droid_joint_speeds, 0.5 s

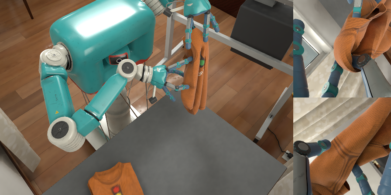R joints 80 43 -54 130 -150 61 143, 453 30 1122, 67 70 -24, -74 63 -22, 51, tips 0 -32 123, 96 0 109, 0 32 123, -95 0 110. L joints 138 52 -80 88 -73 89 -107, 456 85 1295, 57 -11 -82, -82 -11 -56, 0, tips 0 7 124, 76 0 122, 0 -5 127, -76 0 122. Torso joints 382. Base. Camera 800 -471 1841, -43 39 -81, 68 74 0

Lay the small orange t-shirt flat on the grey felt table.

[-0.35, -0.20, 0.14, 0.02, -0.43, -0.04, -0.14, 0.59, 0.000, 0.000, 0.000, 0.000, 0.000, 0.000, 0.000, 0.000, 0.000, 0.000, 0.000, 0.000, 0.00, 0.00, 0.00, 0.01, 0.00, 0.00, 0.00, 1.00, 0.000, 0.000, 0.000, 0.000, 0.000, 0.000, 0.000, 0.000, 0.000, 0.000, 0.000, 0.000, 0.001, 0.000, 0.000, 0.000]
